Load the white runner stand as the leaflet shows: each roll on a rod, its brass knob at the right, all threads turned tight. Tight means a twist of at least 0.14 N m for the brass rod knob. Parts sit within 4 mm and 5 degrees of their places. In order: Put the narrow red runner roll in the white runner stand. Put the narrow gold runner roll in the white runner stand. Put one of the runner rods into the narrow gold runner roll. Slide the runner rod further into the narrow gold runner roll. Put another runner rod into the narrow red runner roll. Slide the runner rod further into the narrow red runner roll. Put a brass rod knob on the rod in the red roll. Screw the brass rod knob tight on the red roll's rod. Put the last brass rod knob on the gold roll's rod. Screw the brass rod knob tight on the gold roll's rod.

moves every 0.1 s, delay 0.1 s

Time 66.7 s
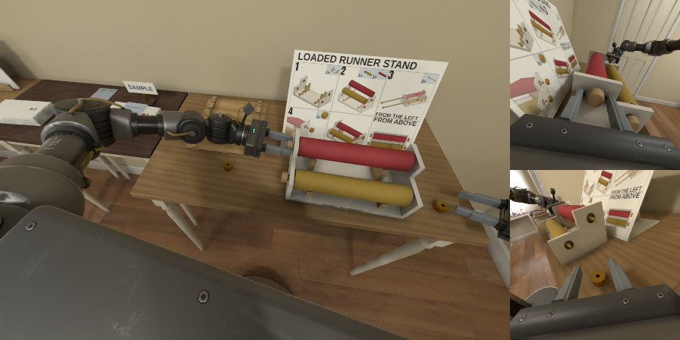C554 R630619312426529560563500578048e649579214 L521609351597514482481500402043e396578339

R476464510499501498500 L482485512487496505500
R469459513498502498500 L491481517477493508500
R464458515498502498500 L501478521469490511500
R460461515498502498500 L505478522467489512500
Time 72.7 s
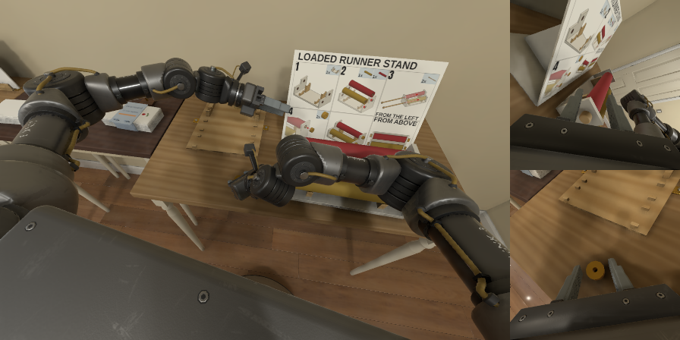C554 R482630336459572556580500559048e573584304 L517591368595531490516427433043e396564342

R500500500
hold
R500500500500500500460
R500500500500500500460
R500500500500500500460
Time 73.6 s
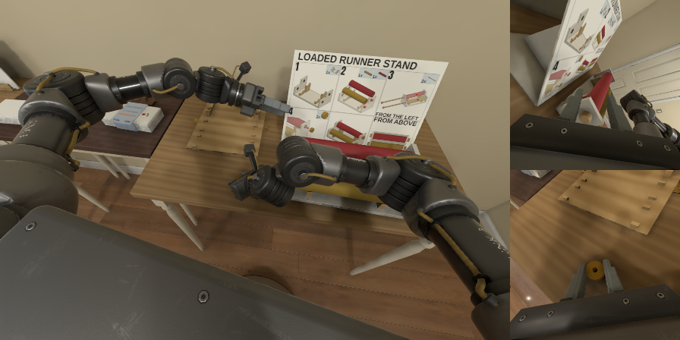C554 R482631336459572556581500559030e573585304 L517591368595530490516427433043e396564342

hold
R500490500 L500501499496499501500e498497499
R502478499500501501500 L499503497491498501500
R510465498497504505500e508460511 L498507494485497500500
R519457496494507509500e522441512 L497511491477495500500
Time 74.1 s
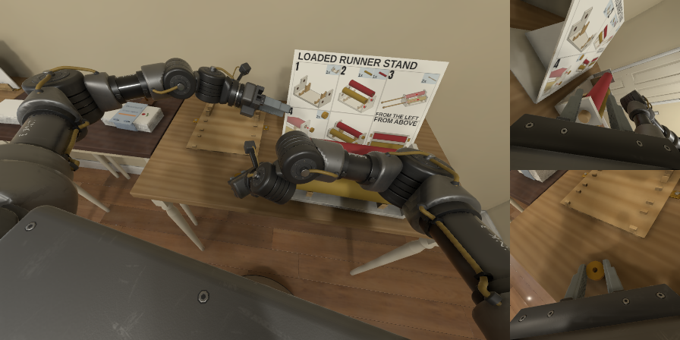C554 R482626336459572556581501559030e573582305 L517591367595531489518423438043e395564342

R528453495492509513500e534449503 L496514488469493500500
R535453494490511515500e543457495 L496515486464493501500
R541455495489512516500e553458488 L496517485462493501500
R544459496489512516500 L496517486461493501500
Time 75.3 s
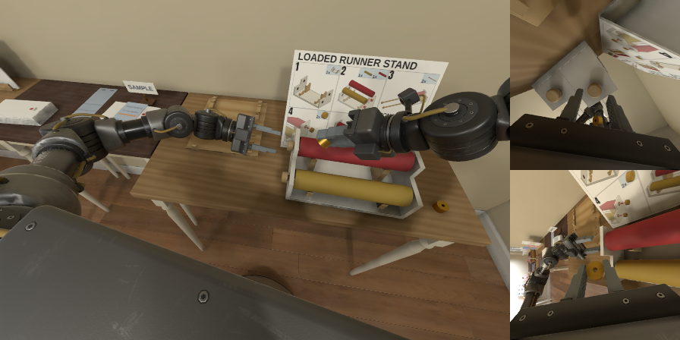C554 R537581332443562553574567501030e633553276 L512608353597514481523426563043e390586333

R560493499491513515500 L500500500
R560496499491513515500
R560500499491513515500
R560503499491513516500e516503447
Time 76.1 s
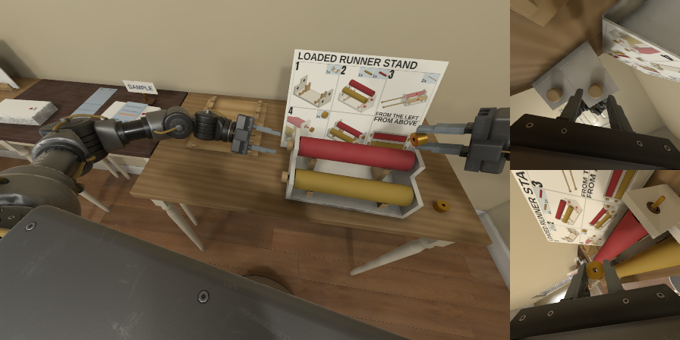C554 R589580331438549561528586458030e652559230 L512608353597514481523427564043e390585333

R554522498493512515500
R550523498494512515500
R540520498495510512500
R526513498497506508500
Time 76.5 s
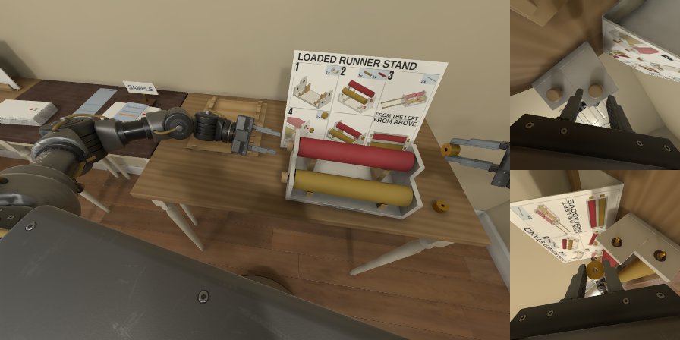C554 R613590330439542567499584446030e653562218 L512609353597514481523427564043e390585333

R513506499498503504500
hold
hold
R499500500
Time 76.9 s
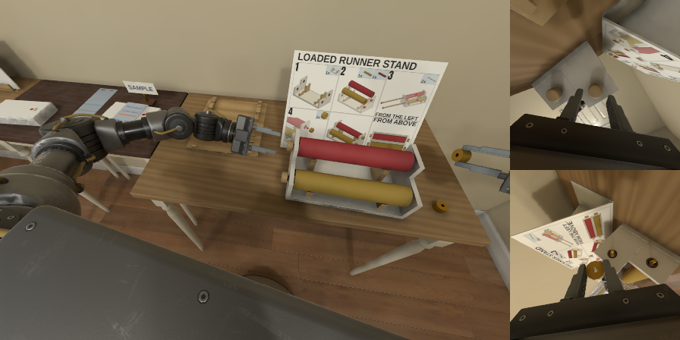C554 R620593329440540569489582444030e653563217 L512609353597514481523427564043e390585333

L501500499
L508500498
L515500496
L518500496
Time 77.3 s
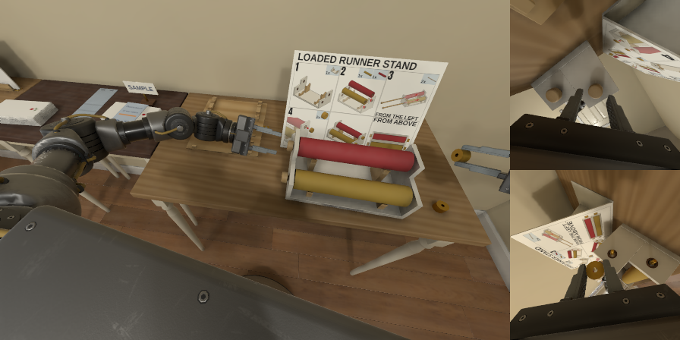C554 R620593330440540569489582444030e653563217 L514609353597514481523427564043e391586333

L518500496
L514500497
L509500498500501500482
hold
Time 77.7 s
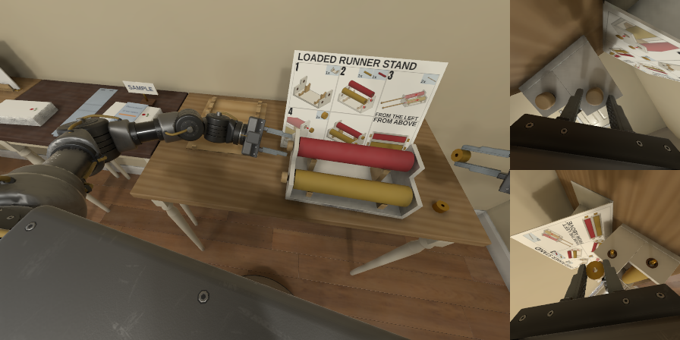C554 R620593329440540569489582444030e653563217 L521609351597514481523427564043e396588335

hold
hold
L500499499
L500499499500500500493
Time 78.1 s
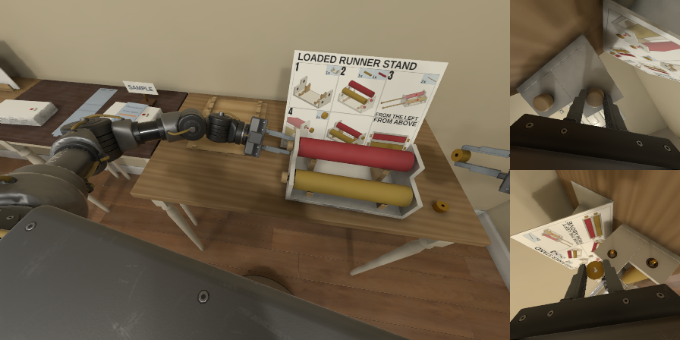C554 R620593329440540569489582444030e653563217 L522609351597514480524427564031e397588336

L500499500500500500504
hold
L500500500
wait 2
R498503501
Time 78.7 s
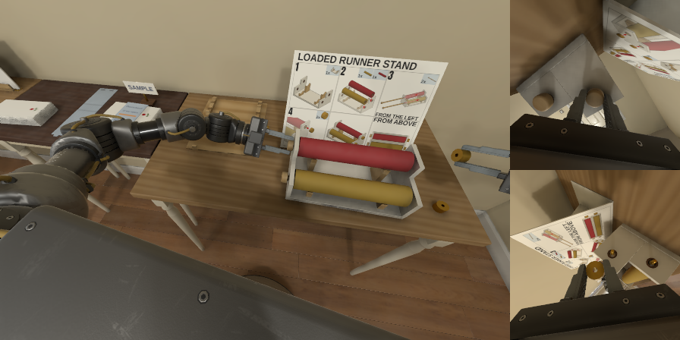C554 R620593329440540569489582444030e653563217 L522609351597514480524427564031e397588336

R497508503
R494515505
R492521507
R491525508
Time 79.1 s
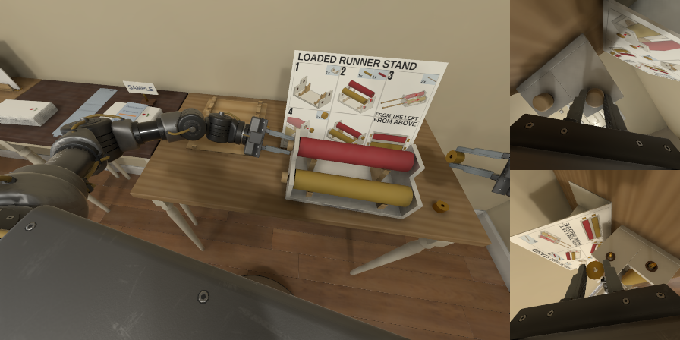C554 R619597331440540569489582444030e652564218 L522609351597514481524427564031e397588336

R491526508501501500500
R491521507
R491515505
R492508503
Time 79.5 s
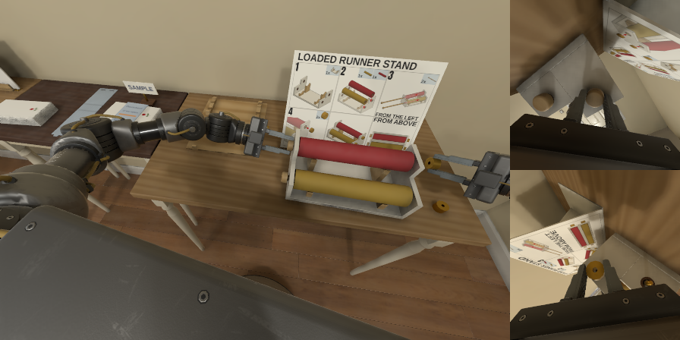C554 R615607334440539570489582444030e651570221 L522609351597514480524427564031e397588336

R494502502
hold
hold
hold
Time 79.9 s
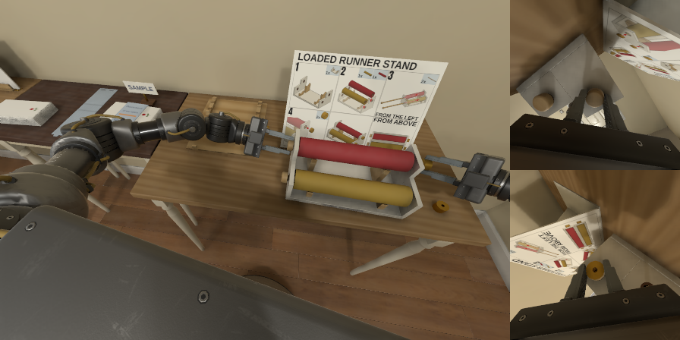C554 R612610335440539570489582444030e651572223 L522609351597514480524427564031e397588336

hold
R499500499499500500500
R498500499
R496499500
R494499501
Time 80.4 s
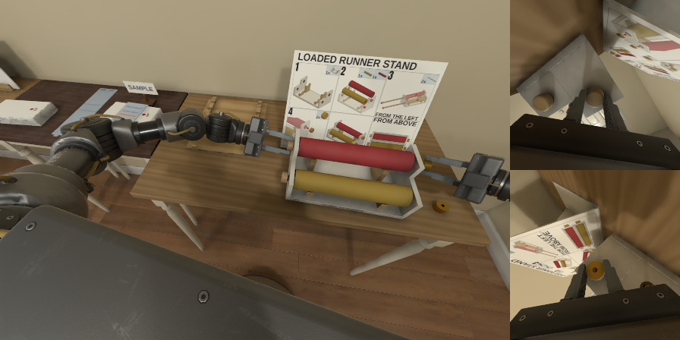C554 R612610335440540570489582444030e651571223 L522609351597514480524427564031e397588336

R494499501
R494500501
R495500501
R495499501
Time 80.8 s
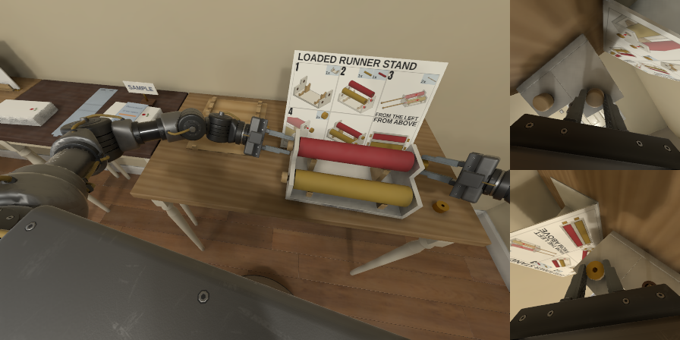C554 R610610335440540570489582444030e651572223 L522609351597514480524427564031e397588336

R494499501
hold
R500500500 L500500500
hold
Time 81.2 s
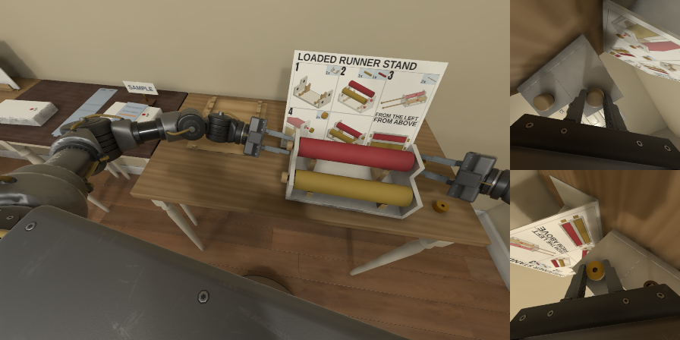C554 R608610336441540570489582443030e651572224 L522609351597514480524427564031e397588336

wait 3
R500499499
L500499499501500500500
L500499500509501498500
L500499500521503495500
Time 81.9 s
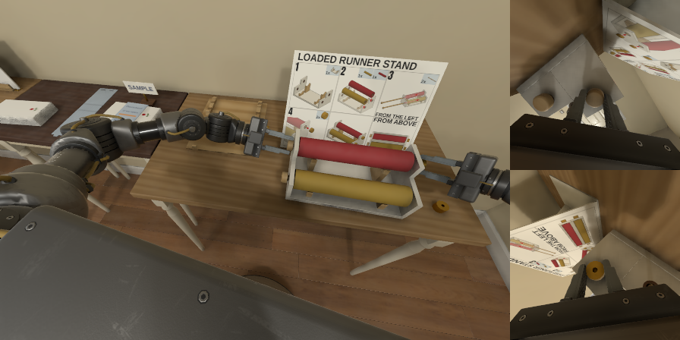C554 R609610336440540570489582444030e651572223 L522609351597515481524425562031e397588336

L500500500534505493500
L500500499545506491500
L500500499549507491500
R499499500 L500501499551508491500
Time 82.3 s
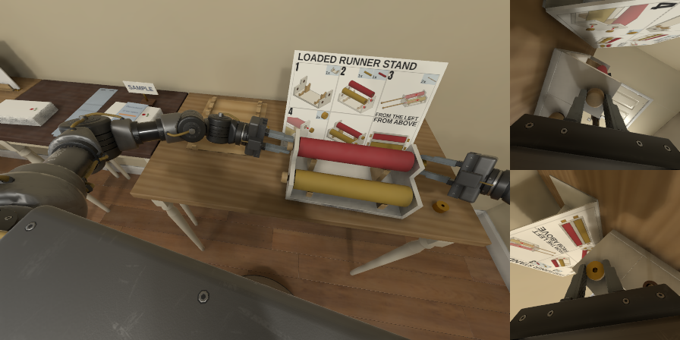C554 R609610336440540570489582444029e651572223 L522609351597513482515402511031e397587336

L500501500551507491500e501487506
L500500500551507491500
R499499500500500501500 L500499500551507491500
L500499499551507490500
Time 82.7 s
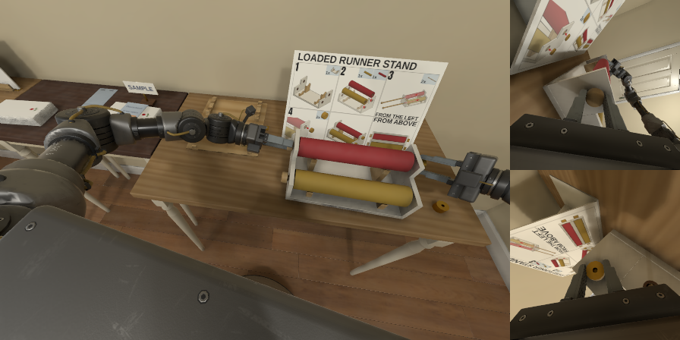C554 R609610336441540570489582444029e651572223 L522609351597514481502415447031e397582338

L500499499551508490500
L500500499551508490500
L501500499550508490500
L501500499550508490500e503489505
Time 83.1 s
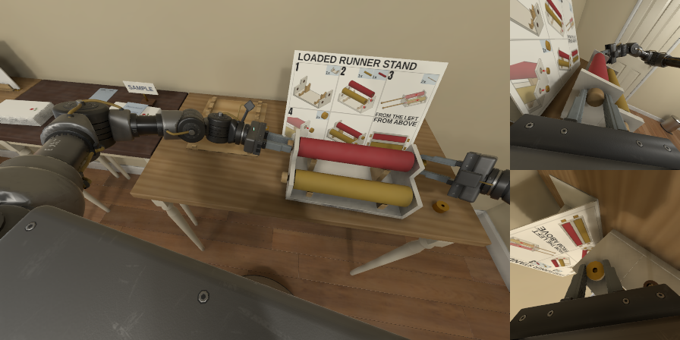C554 R608610336440540570489582443029e651572223 L522609351597514482484486402031e397579339

L500500499550508490500
L500500499550508490500
L500500499542507492500
R500500500500500500517 L499500500531506495512
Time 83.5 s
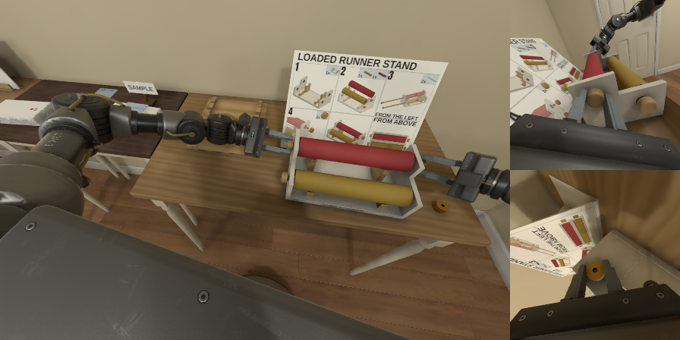C554 R608609336440540570489582443029e651572224 L522609351598513482478557421031e398576341

R500500500500500501500 L499500500518504498500
hold
R499499500507493502500 L500500500495500501500
R498498499517484502500 L500500500484498503500
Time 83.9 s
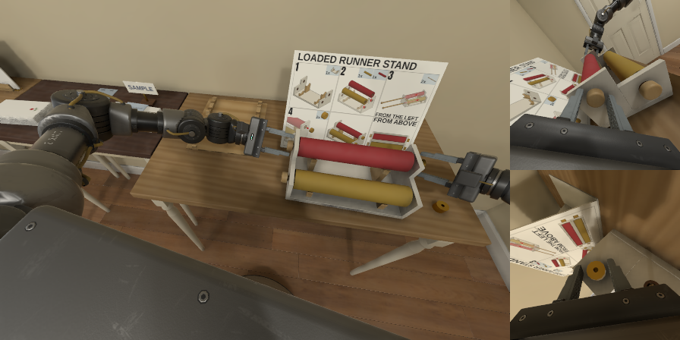C554 R608609336439539569489582444046e651572224 L522609351597514481477573435043e398574341

R499498499528479500500 L500500500472496506500
R499498499537477496500 L500500500463495508500
R498499498541475492500 L500500500460495508500
R498498498541474489500 L500500500460494508500e500503499
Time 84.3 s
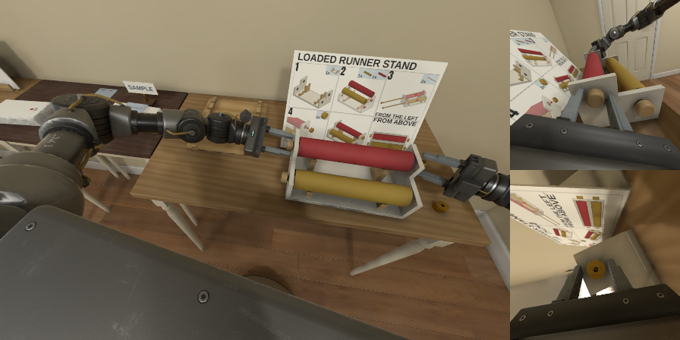C554 R608609335419512557504599485046e648578229 L522609351597514481477535409043e398576341

R499499499539473485500 L500500500459494508500
R499499499538473482500 L499500500459494508500
R500498499543477480500 L499500500459494508500
R500499498548483480500 L499500500460494508500
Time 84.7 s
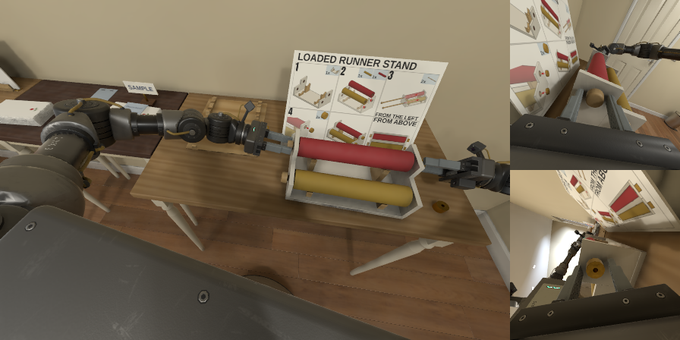C554 R607608335404507526520586548046e645572250 L522609351597514481485474405043e397578339

R500500498551488483500 L500500499459494508500
R501500499553491487500 L501499499459494508500
R500500500553493489500 L501500499459494508500
R499501500553493490500 L500500501459494508500
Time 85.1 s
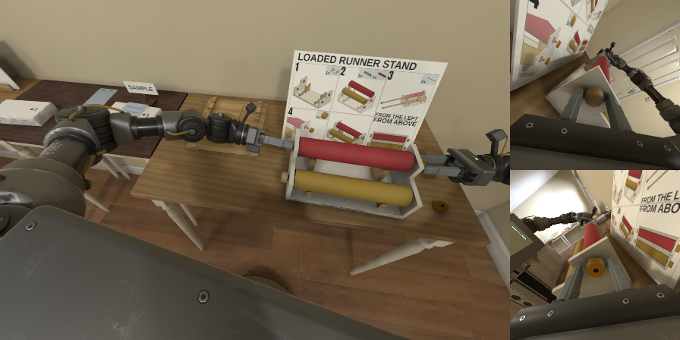C554 R608608334403514518521521595046e643567257 L522609351597514481499423437043e397582338

R500500500553492490500 L499500500459494508500e499504498
R500500500553492490500 L500499500459494508500
R500499500552493491500 L500500500459494508500
R500500500548494491500 L500500500460495508500
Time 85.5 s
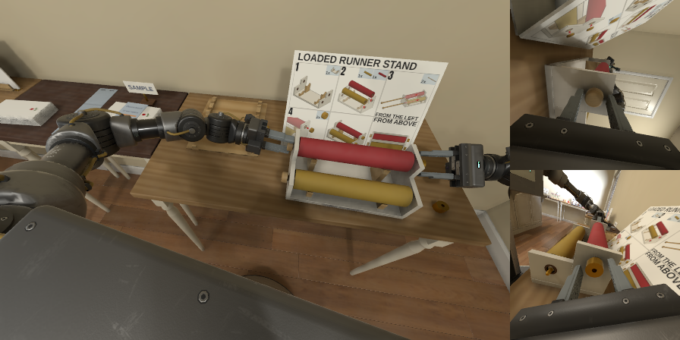C554 R608608334403514518509452587046e642570257 L522609351597514481512402486043e397584337

R500500500538495493500 L500500500467496506500
R499500500527496495479 L500500500477497504482
R499500500514498498500 L500500500488498503500
R499499499505499499500 L500499500495499501500
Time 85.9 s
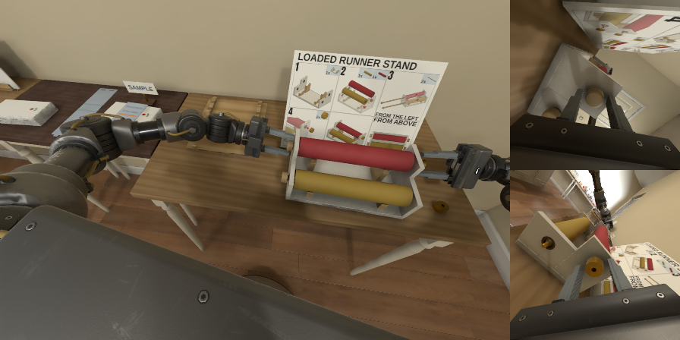C554 R608608334403514519496410544046e641573258 L522609351597514481520409537038e397587336

R500499499
hold
R500500500 L500500500501500500493
R500500500499500500493 L499500499501500500504
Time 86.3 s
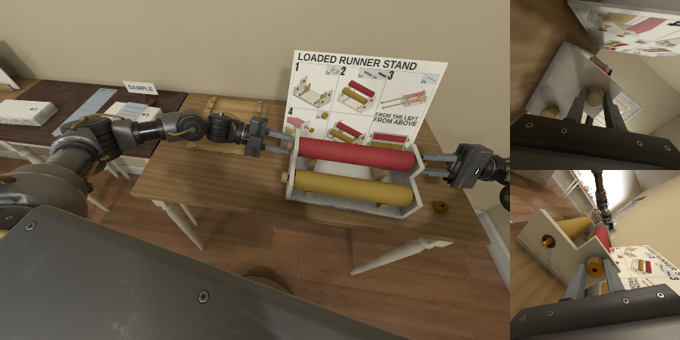C554 R608608334403514519495409542032e641574258 L522609351597514481520410539031e397587336

hold
R500500500500500500500
R500500500500500500504 L500500500
hold
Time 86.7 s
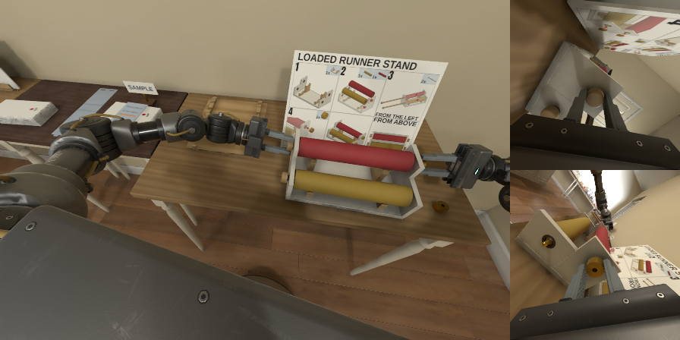C554 R608608334403513519496410542032e640574258 L522609351597514481520410538031e397587336

hold
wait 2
R500499500489502502500 L500500500506501499500
R500499500475504504500 L500500500513502498500
R500500500462505506500 L499500500521504497500
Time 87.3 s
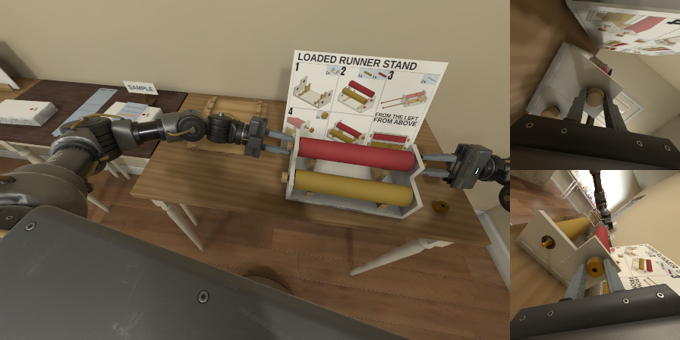C554 R608608334403513519498412548032e641574258 L522609351597513481519409535031e397587336

R500499500454506508500 L499500500526504496500e500491504
R500499500450508509500 L499500500528504495500
R500499500450508510500 L500500499528504496500
R500500499449507510504 L500500499528504496500
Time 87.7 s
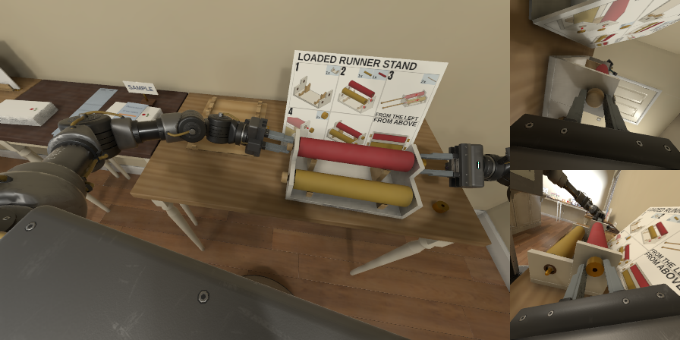C554 R608608334403514519510451587031e643569256 L522609351597513481514401506031e397585336

R500500500449507510500 L500500500528504496500
R500499500450507510500 L500500500528505495500
R500499500450508509500 L499500499528505495500
R500500500449509509500 L499499499528504495500
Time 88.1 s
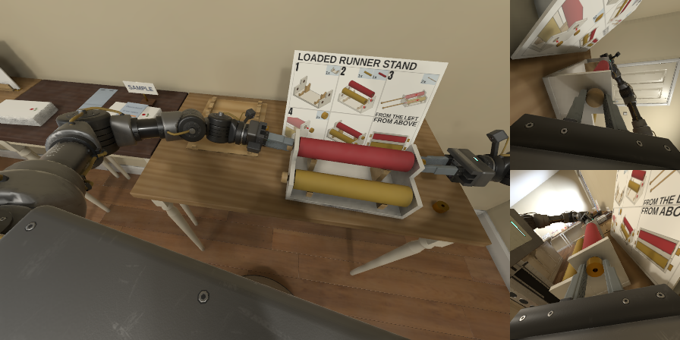C554 R608608334403514518522536591030e643567256 L522609351597514481505409459031e397583337

R500500500449509509500 L500499499528504494500
R500500500449508509500 L500499499528504494500e501493503
R500500500448508509500 L500499500528505494500
R499500500449508509500 L500499500528505494500
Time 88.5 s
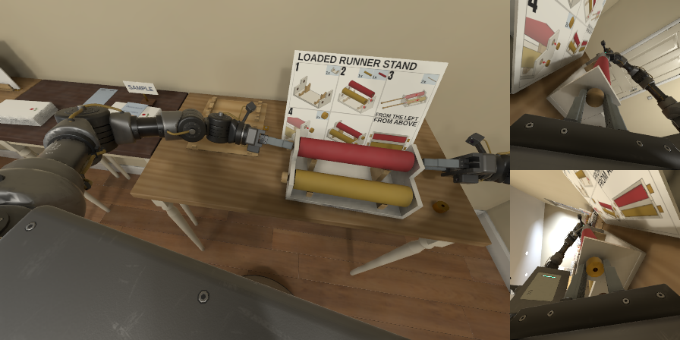C554 R608608334403513518519591536030e643566257 L522609351597514481495434425031e397581338

R499500500449508509500e496497511 L500499499528504494500
R499500500450507509500 L500499499528504494500
R499500500449507509500 L500500499528505494500
R500500500449507509500 L501500499528505494500
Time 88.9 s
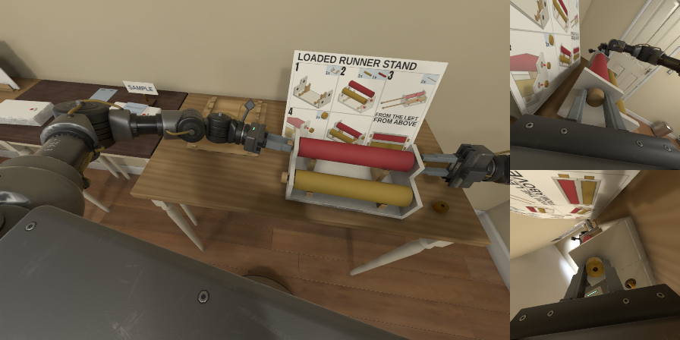C554 R608608334403513519505592461030e641566262 L522609351597514482486471405031e397579339

R500499500449507509500 L501500499528505494500
R499499500449507510500 L500500500528505495500
R498499500450507510500 L499500500528505495500
R499500500450507510500e486497520 L499500500528505494500
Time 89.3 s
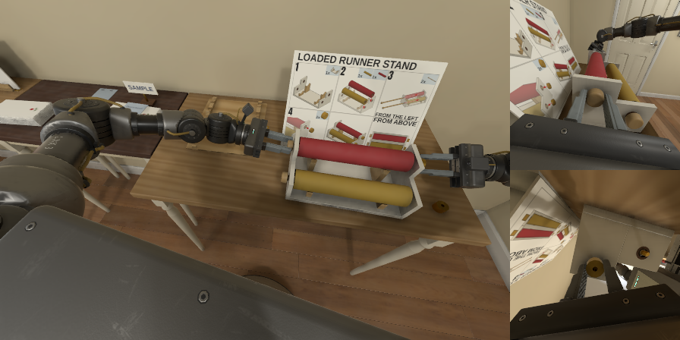C554 R608608334403514519487538408030e637564268 L522609351597514481479514403031e397577340

R499499500449507511500e490498515 L500500500528505494500e503492504
R499499501449507511500e496500505 L500499500528505495500
R500500501451508510500e499501502 L500500500528505496500
R500500501461507507500e500501499 L500500499522504496500
